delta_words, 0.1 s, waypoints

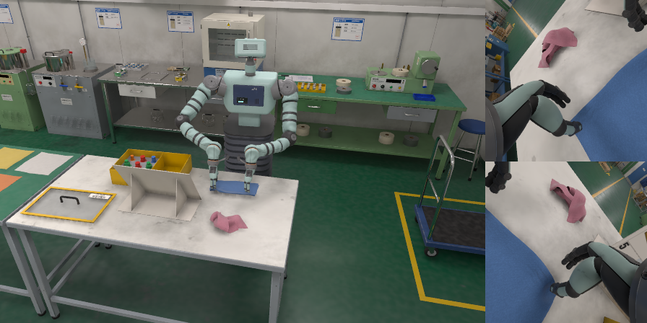R -149 1168 1759, 4 97 25, -16 26 -95, 40, tips 12 13 104, 18 65 105, 4 66 105. L 37 1167 1727, 5 96 26, 16 -27 95, 40, tips 12 -13 104, 18 -66 105, 3 -66 105. Base. Camera 1232, 0 50 87, 100 -1 0

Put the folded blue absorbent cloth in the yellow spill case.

R right 1 up 1 tipaway 0 close 1t500500500i500500500m500500500 L right 0 tipaway 0 open 1t500500500i500500500m500500500
